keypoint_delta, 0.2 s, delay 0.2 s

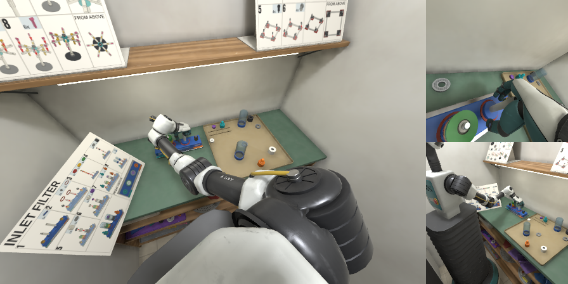R -180 634 566, 0 100 0, 51 0 86, 50, tips 15 15 124, 24 80 126, 6 79 126, -10 40 66, -21 39 60. Base. Head -38 50. Camera 720, 0 77 64, 100 0 0

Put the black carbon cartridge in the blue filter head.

R512423505501500499497500501t500500500i500500500m500500500r500500499l500500500 B500500500
